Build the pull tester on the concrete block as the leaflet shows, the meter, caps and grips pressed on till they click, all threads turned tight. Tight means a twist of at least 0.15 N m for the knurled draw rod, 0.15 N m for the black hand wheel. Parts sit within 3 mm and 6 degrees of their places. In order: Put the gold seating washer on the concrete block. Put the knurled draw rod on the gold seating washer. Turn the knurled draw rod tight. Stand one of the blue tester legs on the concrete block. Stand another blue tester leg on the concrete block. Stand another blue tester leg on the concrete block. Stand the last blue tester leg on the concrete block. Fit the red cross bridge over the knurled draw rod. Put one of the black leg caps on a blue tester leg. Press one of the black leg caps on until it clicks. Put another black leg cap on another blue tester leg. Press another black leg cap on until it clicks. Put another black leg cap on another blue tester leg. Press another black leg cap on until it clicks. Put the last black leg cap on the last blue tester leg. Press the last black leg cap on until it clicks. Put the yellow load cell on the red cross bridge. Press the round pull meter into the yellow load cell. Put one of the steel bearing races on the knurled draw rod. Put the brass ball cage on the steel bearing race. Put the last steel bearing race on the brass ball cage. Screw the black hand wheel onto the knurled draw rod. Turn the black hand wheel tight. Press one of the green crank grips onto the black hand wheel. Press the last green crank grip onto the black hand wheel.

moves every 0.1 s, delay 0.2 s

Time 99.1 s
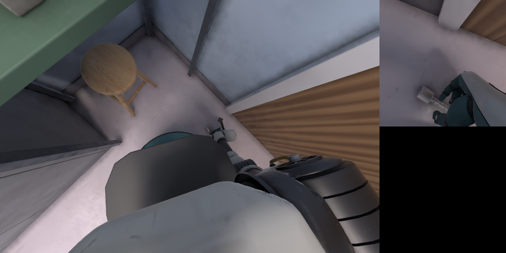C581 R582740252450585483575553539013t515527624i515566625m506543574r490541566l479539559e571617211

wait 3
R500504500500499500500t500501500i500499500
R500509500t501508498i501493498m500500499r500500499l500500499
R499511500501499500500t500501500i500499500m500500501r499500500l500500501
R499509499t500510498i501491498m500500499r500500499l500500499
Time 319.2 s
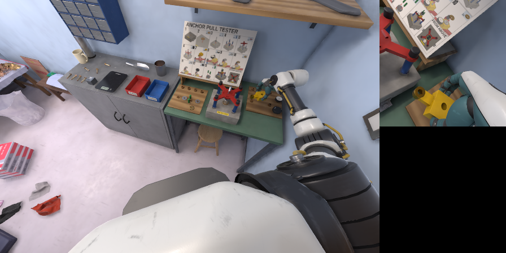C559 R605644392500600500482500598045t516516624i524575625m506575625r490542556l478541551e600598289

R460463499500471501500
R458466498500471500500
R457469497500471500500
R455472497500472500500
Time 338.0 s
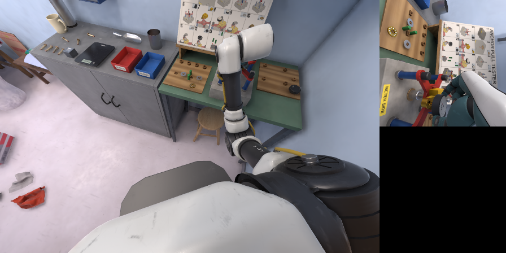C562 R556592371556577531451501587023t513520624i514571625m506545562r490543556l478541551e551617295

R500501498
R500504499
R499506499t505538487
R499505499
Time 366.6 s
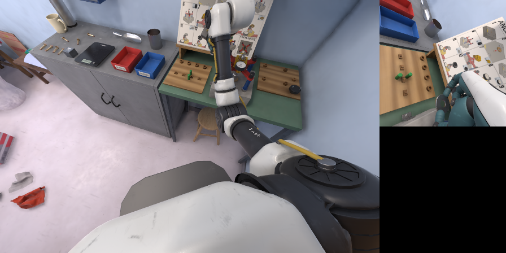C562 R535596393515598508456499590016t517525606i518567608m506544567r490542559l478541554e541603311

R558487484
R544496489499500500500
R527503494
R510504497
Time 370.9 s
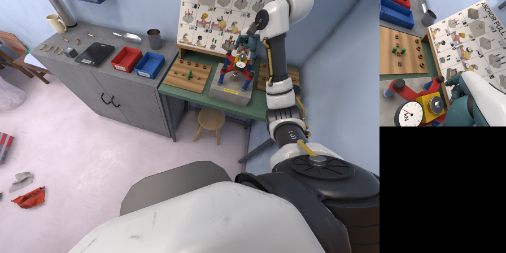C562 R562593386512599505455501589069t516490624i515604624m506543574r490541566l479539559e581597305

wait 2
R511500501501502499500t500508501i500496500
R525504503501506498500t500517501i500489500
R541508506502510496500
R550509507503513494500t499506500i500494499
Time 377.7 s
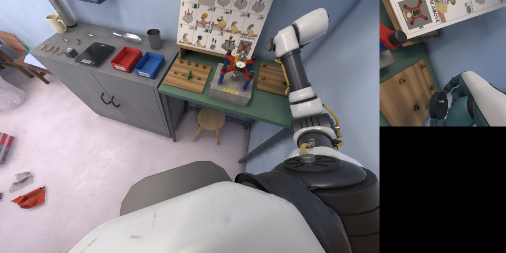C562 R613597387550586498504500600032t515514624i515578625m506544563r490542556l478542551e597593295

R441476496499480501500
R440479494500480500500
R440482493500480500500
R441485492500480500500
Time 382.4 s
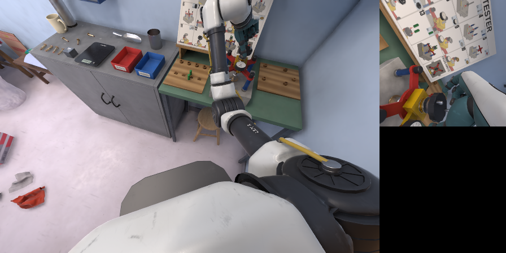C562 R561586386548587487526500596043t515506625i515586625m506543571r490541561l478540555e537598314

R499488498500496502500m500500501r500500502
R500483498501494503500m500500501r500500502
R500481498501492503500r500500502l501500501
R501485498501490503500
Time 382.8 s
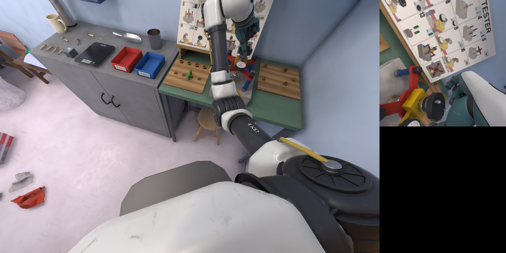C562 R561583385547587488523501597043t515507625i515586625m506543574r490540565l478540558e537597315

R503490497501487505500
R505495497501484507500l500499501
R507498496500482508500
R507498496500481508500
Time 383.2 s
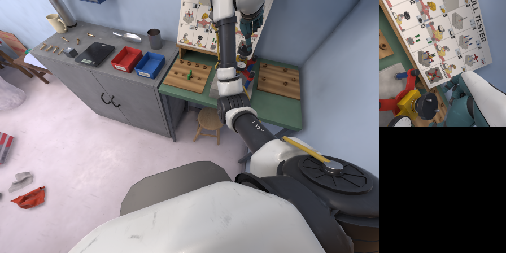C562 R562579385543590496509500600043t515507625i515586625m506543574r490540566l479540559e541596316

R507498496500481508500
R506497497499481508500
R506498497498481508500
R506497497498481508500
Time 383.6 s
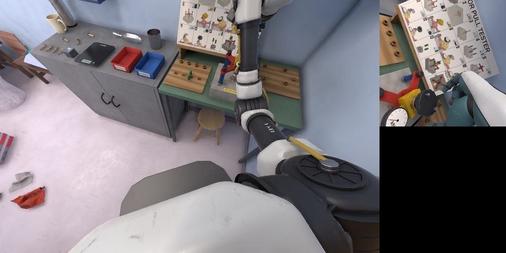C562 R564579385534594506483500599043t515507625i515586625m506543574r490540566l478539560e556597315

R506498497498481508500
R506498498497481508500
R506498498496481508500
R506498498496481508500
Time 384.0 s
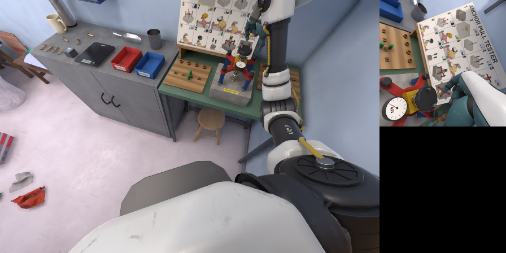C562 R567579384522597510459500591043t515507625i515586625m506543574r490540566l478539560e576593311

R506498498496482508500
R506498499496482507500
R506497499495481506500
R506497499495481506500
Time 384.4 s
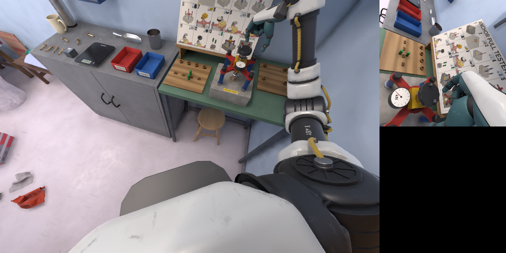C562 R569579384511599508437501578043t515507625i515586625m506543574r490540566l478539560e590586306

R506498499494481506500
R505500499495483505500
R502504498
R501507497499496501500
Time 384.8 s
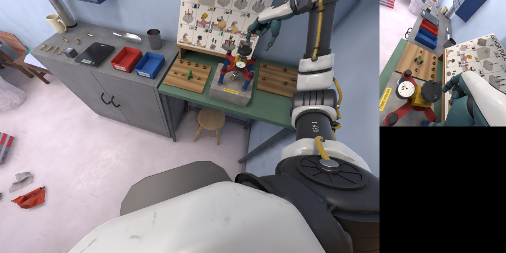C562 R571579384501600502420500560043t515507625i515586625m506543574r490540566l478539560e592580308

R504505496
R507501494
R509499489
R508499485
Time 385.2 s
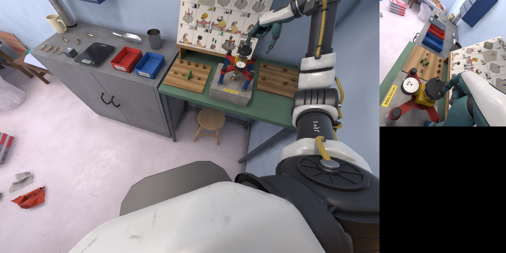C562 R572582383500600500416500554043t515507625i515586625m506543574r490540566l478539560e593579308

R503498481
R496498481
R489498483
R484498487
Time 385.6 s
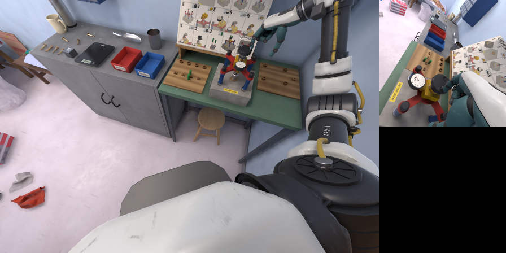C562 R575582378500600500416500555044t515507625i515587625m506543574r490540566l478539560e600577302

R480499493
R480499500
R482499507
R486498513
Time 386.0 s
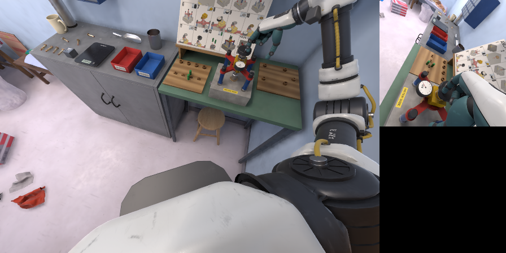C562 R569582374500600500416500555042t515507625i515584625m506543574r490540566l478539560e604577298

R492498516i500503500
R497498517i500504500
R504499516
R510499513i499503500
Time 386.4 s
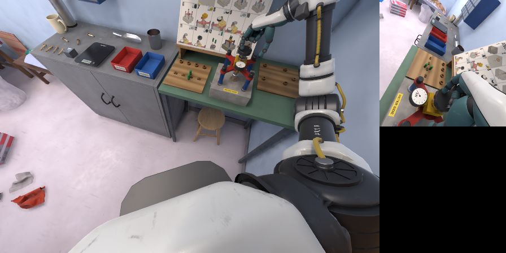C562 R565582379499600500416500554042t515507625i516584625m506543574r490540566l478539560e595582305

R515498509i499503500
R518498503
R518498496i499500500
R517498490i499498500
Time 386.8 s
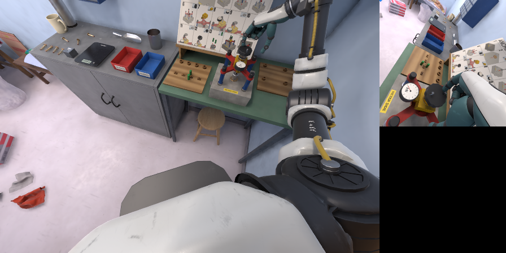C562 R569582384499600500416500554045t515507625i516589626m506543574r490540566l478539560e590581309

R512498485i499496500
R507498482i499495500
R500498480i500495500
R493498481i501495500
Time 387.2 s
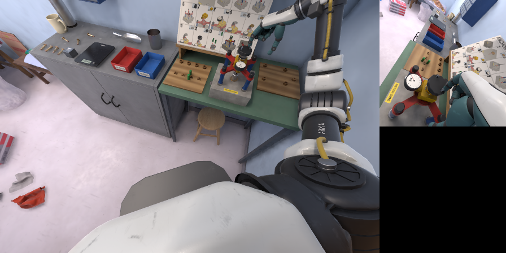C562 R575582381500600500416500554045t515507625i514590625m506543574r490540566l478539560e597579305

R486499484
R482499489
R480499495
R481498502i501502500
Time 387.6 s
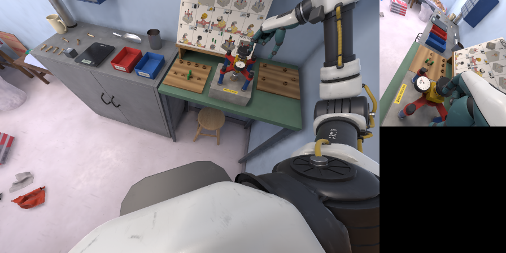C562 R572583375500600500416500555042t515507625i514584625m506543574r490540566l478539560e604576298

R483499509i501503500
R487499514i501504500
R493499517i500505500
R499498517i500505500
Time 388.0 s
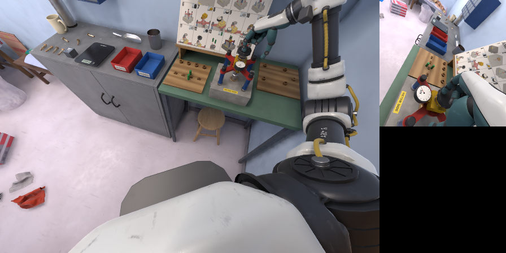C562 R566583376500600500416500555041t515507625i515582625m506543574r490540566l478539560e600580301

R506498516i499505500
R512498512
R517498507
R518498500
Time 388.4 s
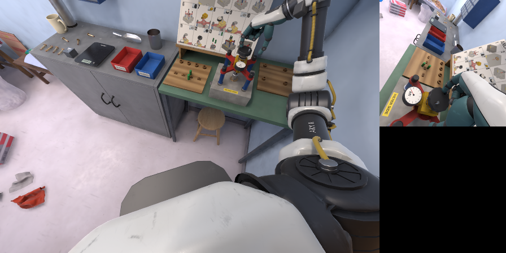C562 R566583383499600500416500554043t515507625i516588625m506543574r490540566l478539560e591582308

R518498494i499498500
R515498488
R511498484i499496500
R505499480i500495500
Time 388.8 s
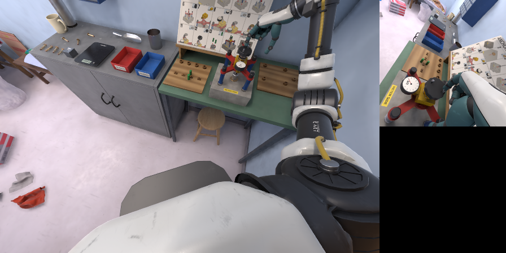C562 R573583383500600500416500554045t515507625i515591625m506543574r490540566l478539560e593580308

R497499480i500495500
R491498481i501495501
R485498487
R482498492
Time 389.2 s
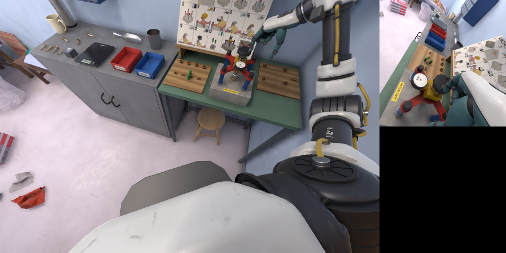C562 R574583377500600500416500555043t515507625i514586625m506543574r490540566l478539560e602577300

R483499498i501501500
R487499502
Ri501504500
hold
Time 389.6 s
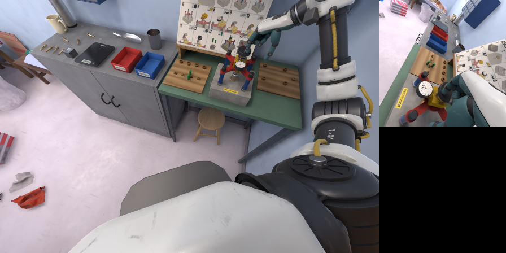C562 R569583374500600500416500554041t515507625i515582626m506543574r490540566l478539560e604578298

Ri500505499
Ri499505499
R499498499
hold
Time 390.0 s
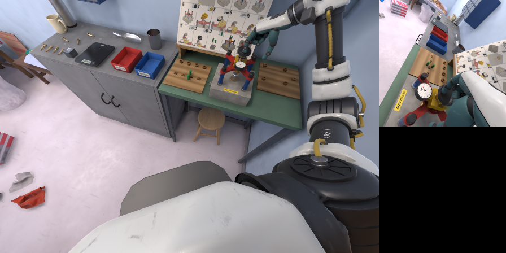C562 R568583375500600500416500554042t515507625i516584626m506543574r490540566l478539560e602579300

Ri499504500
hold
hold
hold
